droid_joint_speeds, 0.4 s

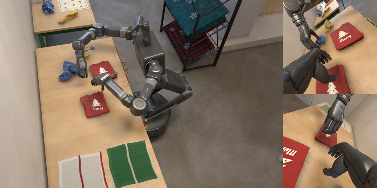R joints 96 30 -76 84 106 -71 -36, 540 -36 894, 0 1 -100, 5 100 1, 52, tips 14 13 124, 21 80 125, 4 81 126, -12 81 122, -28 83 110. L joints 97 54 -78 114 100 -63 -13, 455 126 893, 0 0 -100, -31 95 0, 52, tips 15 -13 124, 21 -80 125, 4 -81 125, -13 -81 122, -28 -84 109. Torso joints 174. Base. Camera 608 1371 2383, -23 -58 -78, -95 30 6

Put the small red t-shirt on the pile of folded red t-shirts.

[0.03, -0.46, -0.07, -0.40, 0.01, 0.07, -0.10, 0.40, 0.001, -0.008, 0.000, 0.000, 0.003, 0.000, 0.000, 0.005, 0.000, 0.000, 0.008, 0.000, 0.000, 0.005, 0.000, -0.07, 0.02, 0.02, -0.10, 0.14, -0.04, -0.34, 0.40, 0.000, 0.007, 0.000, 0.000, -0.005, 0.000, 0.000, -0.005, 0.000, 0.000, -0.005, 0.000, 0.000, -0.005, 0.000, 0.000, 0.000, 0.000, 0.000]
